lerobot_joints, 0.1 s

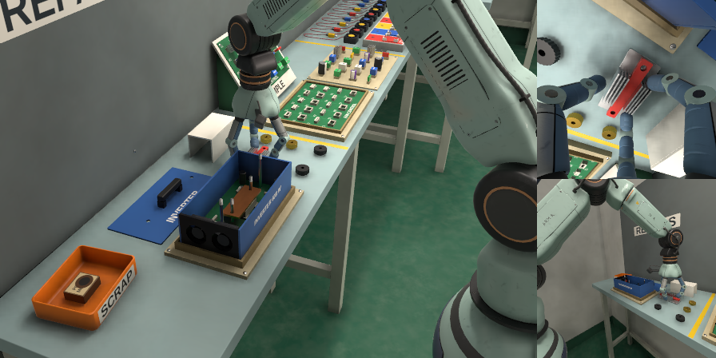R joints 25 26 93 6 51 -28, 460 -215 27, -1 0 -100, 100 -1 -1, 56, tips 0 -36 146, 31 18 146, -31 18 147. Torso joints 148. Base. Camera 48 700 613, 33 -77 -54, -92 -39 0
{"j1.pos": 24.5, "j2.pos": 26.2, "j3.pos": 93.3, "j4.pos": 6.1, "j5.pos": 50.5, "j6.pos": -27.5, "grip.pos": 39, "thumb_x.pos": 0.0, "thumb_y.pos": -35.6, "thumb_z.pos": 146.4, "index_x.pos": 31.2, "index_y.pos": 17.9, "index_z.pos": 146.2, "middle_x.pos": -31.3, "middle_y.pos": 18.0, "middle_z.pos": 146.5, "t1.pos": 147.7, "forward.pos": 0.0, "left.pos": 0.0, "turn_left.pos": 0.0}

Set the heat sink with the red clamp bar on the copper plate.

{"j1.pos": 24.5, "j2.pos": 26.2, "j3.pos": 93.3, "j4.pos": 6.1, "j5.pos": 50.6, "j6.pos": -27.5, "grip.pos": 22, "thumb_x.pos": 0.0, "thumb_y.pos": -26.4, "thumb_z.pos": 146.4, "index_x.pos": 24.2, "index_y.pos": 14.0, "index_z.pos": 146.2, "middle_x.pos": -22.9, "middle_y.pos": 12.9, "middle_z.pos": 146.5, "t1.pos": 147.8, "forward.pos": -0.1, "left.pos": 0.1, "turn_left.pos": 0.0}
